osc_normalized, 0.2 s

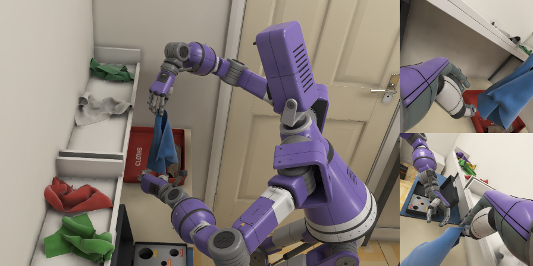R 550 -59 382, 4 21 -98, 21 95 21, 0, tips 12 45 123, 21 49 125, 1 50 127, -13 46 122. L 523 66 206, 7 -90 -42, -100 -8 0, 38, tips 15 -20 124, 21 -73 125, 4 -73 125, -13 -73 122. Base. Camera 242 1267 1305, 10 -80 -59, -98 -19 9

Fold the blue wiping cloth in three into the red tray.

[0.000, 0.000, 0.000, 0.000, 0.000, 0.000, 1.00, 0.000, 0.000, 0.000, 0.000, 0.000, 0.000, 0.000, 0.000, 0.000, 0.000, 0.000, 0.000, 0.000, 0.000, 0.000, 0.000, 0.000, 0.000, 0.20, 0.000, 0.000, 0.000, 0.000, 0.000, 0.000, 0.000, 0.000, 0.000, 0.000, 0.000, 0.000, 0.000, 0.000, 0.000]
